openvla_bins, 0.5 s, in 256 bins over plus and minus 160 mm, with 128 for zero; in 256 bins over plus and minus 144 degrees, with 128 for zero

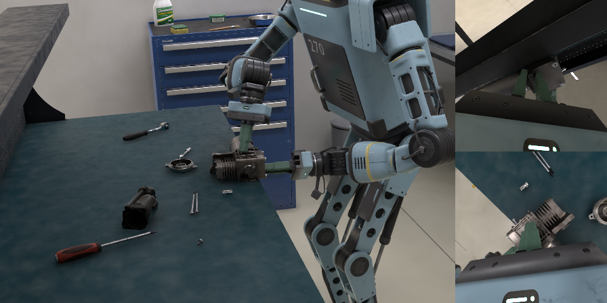R 44 -11 1793, -16 99 -5, -90 -12 41, 0. L 111 49 1849, -99 8 -6, 3 -34 -94, 18. Base. Camera 697, -5 -94 -34

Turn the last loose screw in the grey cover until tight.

128 128 128 128 128 128 0 128 128 128 182 124 132 41 128 128 128
